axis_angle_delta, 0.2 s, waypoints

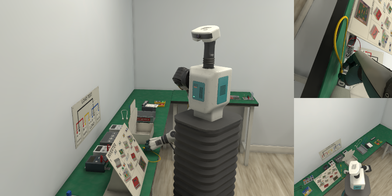R 154 -371 22, 13 -85 -50, 99 13 5, 1, tips 14 35 124, 16 57 126, 7 45 63, -10 42 57, -22 42 51. Base. Camera 1242 943 920, -61 -73 -30, -76 65 -1

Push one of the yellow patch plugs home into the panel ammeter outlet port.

position: 0.4 -0.5 3.3; rotation: 0.82 -0.52 -0.24 0.7; gripper: 0.0; thumb: 0.2 0.9 -0.3; index: 0.1 -0.8 -0.3; middle: 0.0 0.0 0.1; ring: 0.0 0.0 0.0; little: 0.0 0.0 0.0
base: 0.0 0.0 0.0
